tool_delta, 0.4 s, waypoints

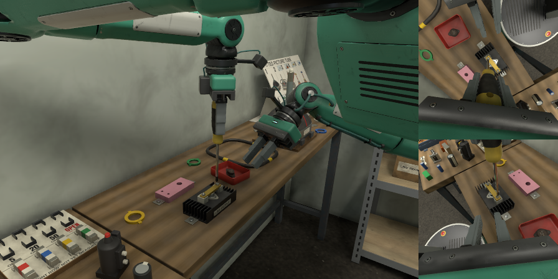R 105 311 677, -65 64 -41, -53 1 85, 24. L 21 217 657, -2 100 0, 11 0 -99, 31. Camera 414, 0 35 94, 100 0 0

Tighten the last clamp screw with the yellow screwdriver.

R499500500 L500498500500500397469
